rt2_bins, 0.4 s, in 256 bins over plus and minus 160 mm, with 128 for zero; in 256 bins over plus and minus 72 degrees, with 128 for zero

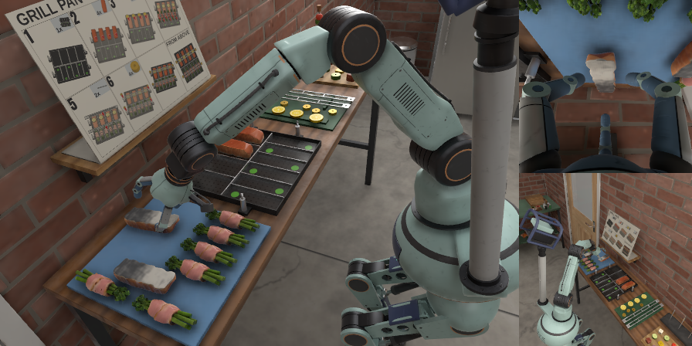R 592 229 83, 55 -8 -83, 53 80 28, 81, tips 0 -42 144, 36 21 146, -55 32 146. Base. Camera 132 789 692, 27 -74 -62, -96 -26 -10

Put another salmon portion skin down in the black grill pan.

0 135 124 102 128 128 133 109 128 128 128 128 128 128 128 128 128 128 128 128
